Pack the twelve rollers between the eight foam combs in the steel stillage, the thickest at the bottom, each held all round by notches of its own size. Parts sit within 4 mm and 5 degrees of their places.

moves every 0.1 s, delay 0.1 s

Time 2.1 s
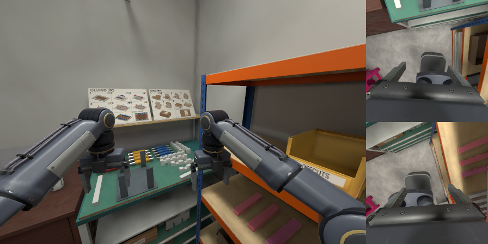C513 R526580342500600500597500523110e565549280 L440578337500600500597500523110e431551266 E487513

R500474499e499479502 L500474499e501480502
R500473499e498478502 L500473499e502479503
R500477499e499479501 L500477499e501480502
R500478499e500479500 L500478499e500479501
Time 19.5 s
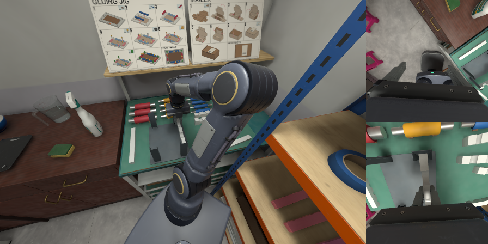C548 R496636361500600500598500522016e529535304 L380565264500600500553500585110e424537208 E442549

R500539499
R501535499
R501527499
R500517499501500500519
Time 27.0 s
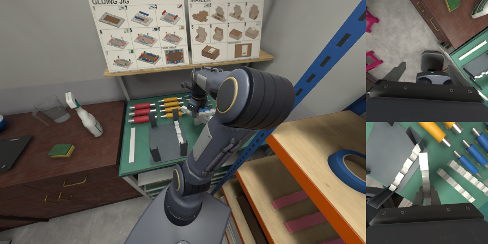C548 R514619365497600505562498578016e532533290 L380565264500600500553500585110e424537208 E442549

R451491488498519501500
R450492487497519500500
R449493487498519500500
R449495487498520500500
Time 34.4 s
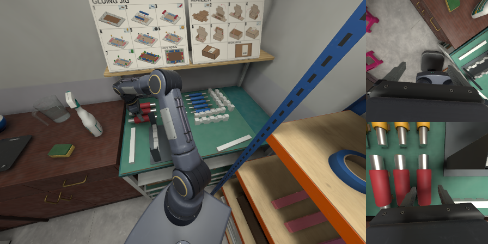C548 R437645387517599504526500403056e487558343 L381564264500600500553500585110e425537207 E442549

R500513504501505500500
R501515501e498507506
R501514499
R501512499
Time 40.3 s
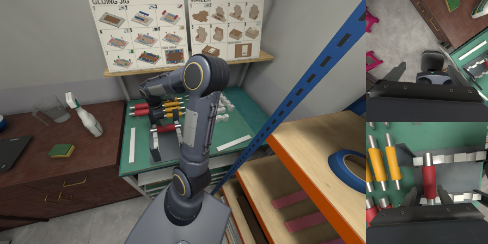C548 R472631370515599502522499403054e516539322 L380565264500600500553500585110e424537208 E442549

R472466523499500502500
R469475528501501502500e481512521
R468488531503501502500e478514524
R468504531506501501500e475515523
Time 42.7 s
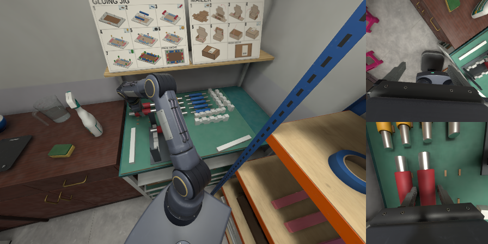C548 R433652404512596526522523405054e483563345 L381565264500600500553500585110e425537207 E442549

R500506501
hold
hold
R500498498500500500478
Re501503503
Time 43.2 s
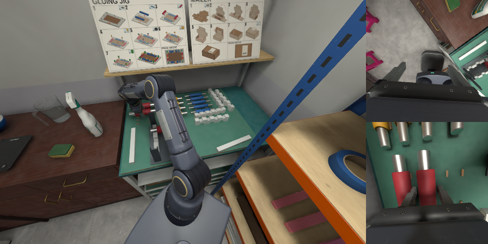C548 R433654405512596526522523405054e482564346 L381565264500600500553500585110e425537207 E442549

R500499499
hold
hold
hold
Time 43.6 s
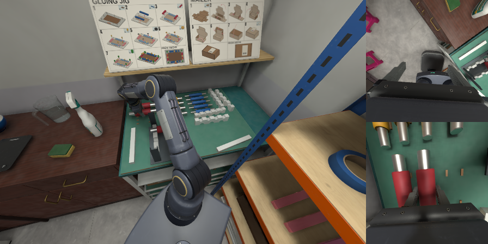C548 R433653405512596526522523405043e483564346 L381565264500600500553500585110e425537207 E442549

R501498499
R501493499
R502485498
R504476493
R508471487
R513464481499500499500
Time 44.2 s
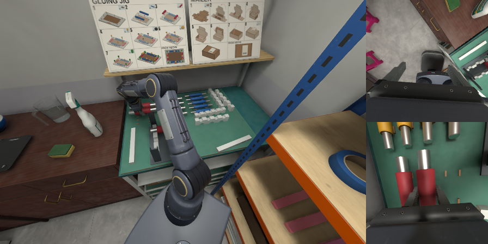C548 R435646402512596526522523405043e486559343 L381565264500600500553500585110e425537207 E442549

R519458477497500499500
R522455473495501499500
R523455471494501498500
R523459468494500498500
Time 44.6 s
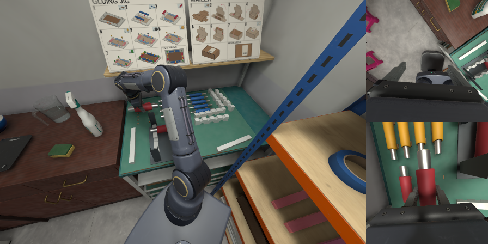C548 R442630393513597521522518404043e496548335 L381565264500600500553500585110e425537207 E442549

R525464466495500499500
R528471461495500499500
R530479457495500499500
R531491455496500499500
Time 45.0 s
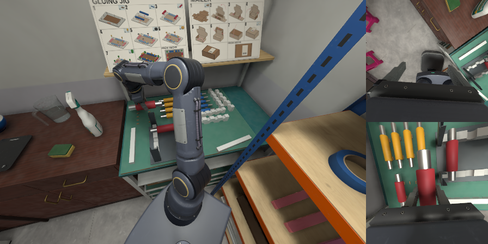C548 R453617378515598514522511403043e509540324 L380565264500600500553500585110e424537207 E442549

R531503455497500499500
R531512455497500499500
R530517456497500499500
R529521458497500499500
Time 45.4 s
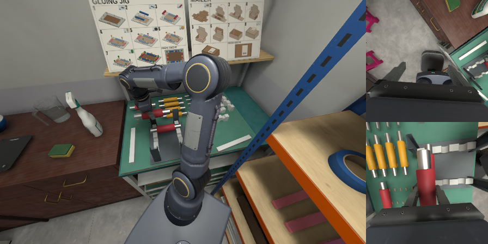C548 R466619360516598510522506403043e521536314 L380565264500600500553500585110e424537208 E442549

R528524459497500500500
R528525459497500500500
R528526460
R524524466498500499500
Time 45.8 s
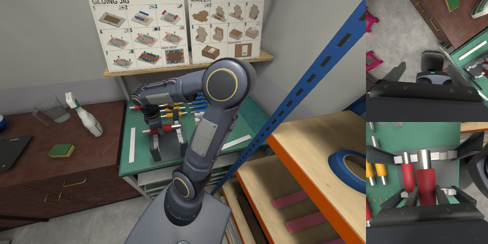C548 R478630343516599506523503403043e530535306 L380565264500600500553500585110e424537208 E442549

R520523471
R511518483
R505512492
R502506498499500500500
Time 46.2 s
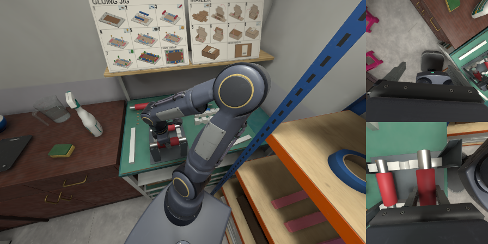C548 R485640333517598505523501403043e532535304 L380565264500600500553500585110e424537208 E442549

R501501499
hold
hold
hold
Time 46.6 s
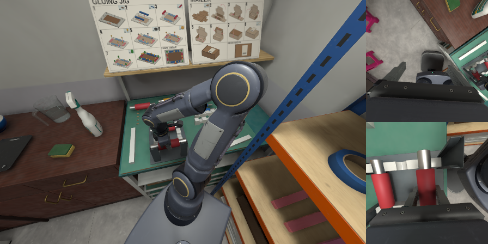C548 R485641333517599504523500403043e531535304 L380565264500600500553500585110e424537208 E442549

R500504500
R500510500
R500515500
R500516499
R501514499
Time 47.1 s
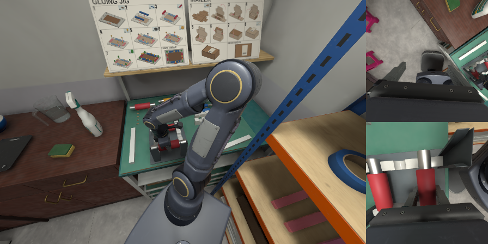C548 R485646333517599504522500403043e527535309 L380565264500600500553500585110e424537208 E442549

R501510499500500500511
hold
hold
R500499499
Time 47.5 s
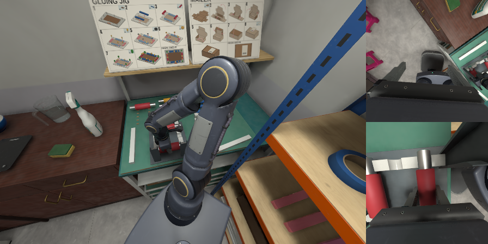C548 R485650333517599504522500403043e525536311 L380565264500600500553500585110e424537208 E442549

hold
hold
hold
hold
R501491499
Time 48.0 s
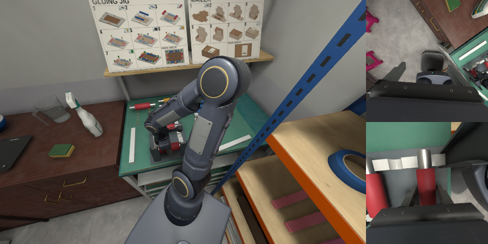C548 R484650333517598504523500403054e525536311 L380565264500600500553500585110e424537208 E442549

R501481499
R501476499
R500477500501500500503
R494479505502500499500
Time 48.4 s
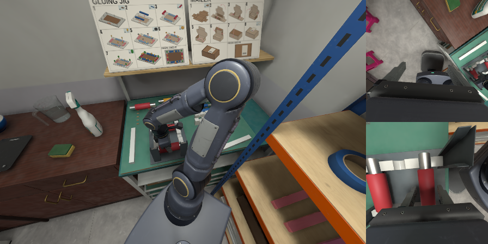C548 R485642333517599504523500403054e531535305 L380565264500600500553500585110e424537208 E442549

R485479512504500498500
R475477520507500496500
R467475527510500495500
R462475531512500495500
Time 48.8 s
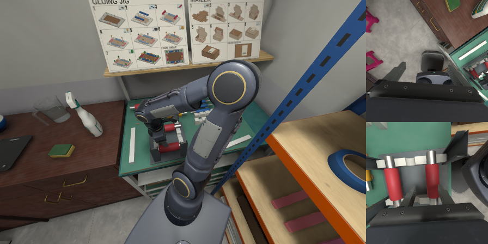C548 R476633340521597512523507403057e525535310 L380565264500600500553500585110e424537208 E442549

R462477532512500495500
R462479534511500495500
R463482536511500495500e463510526
R466489539510500495500
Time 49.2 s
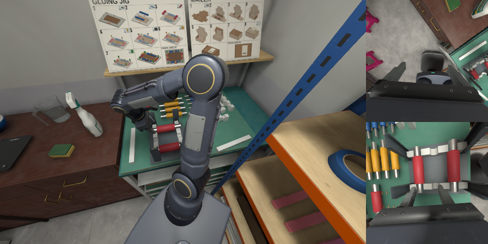C548 R460624354528592527524521405057e511538321 L380565264500600500553500585110e424537208 E442549

R468497543508500495500
R473506545507501495500
R477513546506501495500
R481518546504501495500
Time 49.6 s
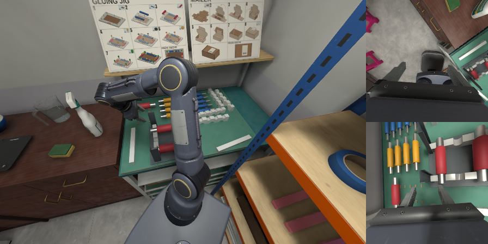C548 R447624373536586537524529408057e494546331 L380565264500600500553500585110e425537208 E442549

R483521546503501496500
R484523547503501496500
R485523546503501496500
R485523545501501497500e472539522
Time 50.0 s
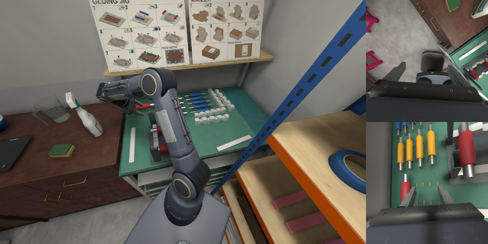C548 R439633393542582539524531408057e478559339 L380565264500600500553500585110e425537207 E442549

R487521541501500498500
R492516531500500499500
R495509519
R498504509500500500500
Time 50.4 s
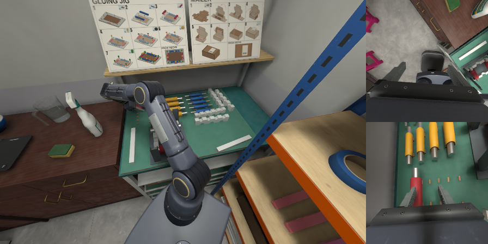C548 R434641408545580538524531408057e471572345 L381565264500600500553500585110e425537207 E442549

R499501503
hold
hold
hold
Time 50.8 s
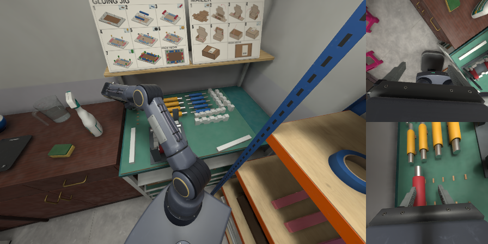C548 R433642410546580539524531408057e470573346 L381565264500600500553500585110e425537207 E442549

R499502505
R497505512499500501500
R494509518496501502500
R493510521494501503500
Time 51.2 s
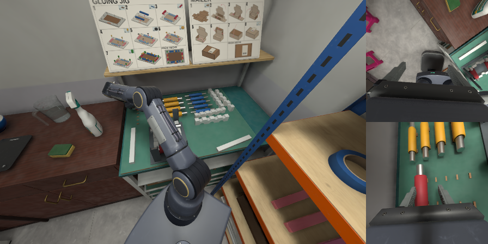C548 R431644415545582536523529407057e467579348 L381565264500600500553500585110e425537207 E442549

R496509516494500503500
R498507510495500504500
R500508505
R500510502
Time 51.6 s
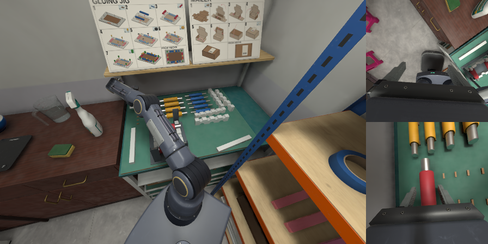C548 R430648420541586530521523405057e464589350 L381565264500600500553500585110e425537207 E442549

R500512501
R500511501
R501506501
hold
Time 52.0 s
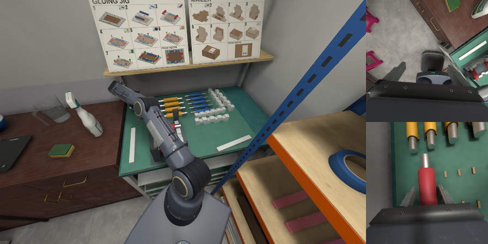C548 R430653421541586530521523405057e463592351 L381565264500600500553500585110e425537207 E442549

hold
R500499498500500500475
hold
hold
R501499499
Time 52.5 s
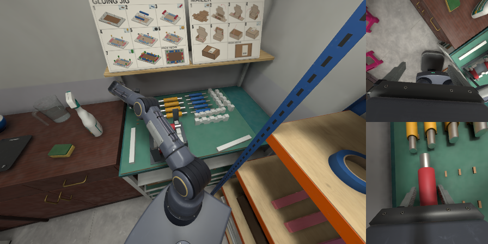C548 R430653421541586530521523405057e463592351 L381565264500600500553500585110e425537207 E442549

hold
hold
hold
hold
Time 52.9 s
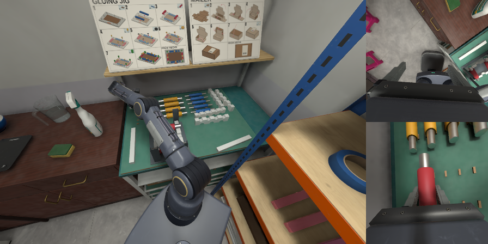C548 R430653421541586530521523405043e463592351 L381565264500600500553500585110e425537207 E442549

R501498499
R501492499
R502486498
R504483493502499498500
R507482486504499497500
R513479477506499496500
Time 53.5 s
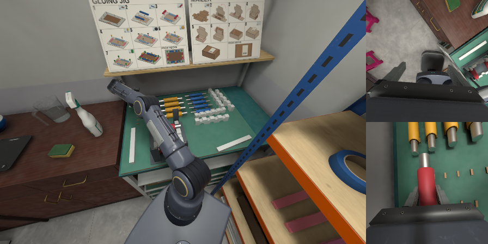C548 R431648419542585532523524406043e466585349 L381565264500600500553500585110e425537207 E442549

R520476469506498495500
R525471465e528454487
R526466463499499498500
R526464465495500499500
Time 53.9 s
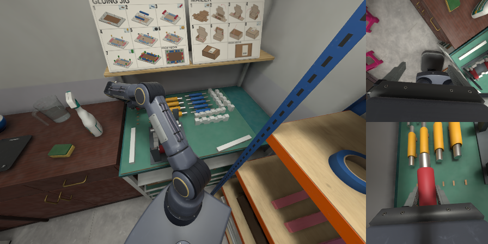C548 R439637407545580538526529408043e478564343 L381564264500600500553500585110e425537207 E442549

R526463465493500500500
R526463464492501501500
R527464462492501501500
R527470460492500501500
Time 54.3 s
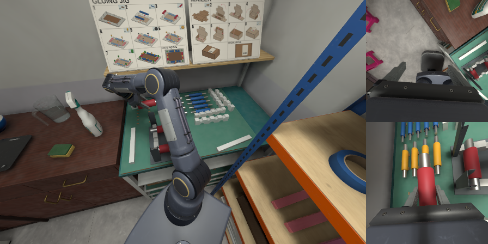C548 R450623392545584530526520406043e491550336 L381564264500600500553500585110e425537207 E442549

R528475458492500502500
R530485456492501501500
R530497455493501501500
R530511456494501500500
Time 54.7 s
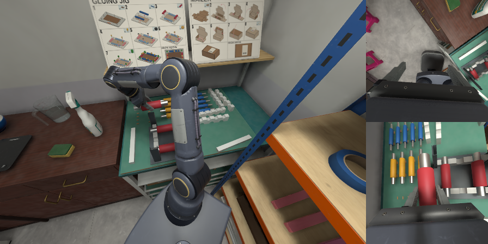C548 R463615375543588521525511404043e506541326 L380564264500600500553500585110e424537208 E442549

R529522459495501500500
R527530462495502499500
R525534466496502499500
R522535471496502499500
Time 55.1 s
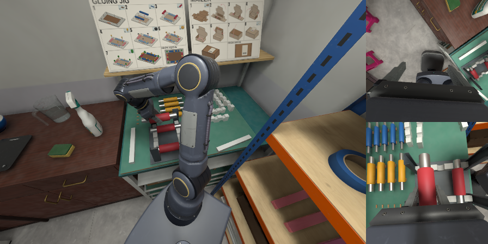C548 R475625358544589514524504403043e513538321 L380564264500600500553500585110e424537208 E442549

R518532477497501499500
R512524485
R506516492e497503508
R501507497
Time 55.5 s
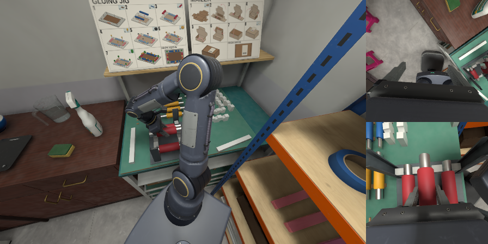C548 R482639350545588511523501403043e513539322 L380565264500600500553500585110e424537208 E442549

R500503499
R500500499500500500500
hold
hold
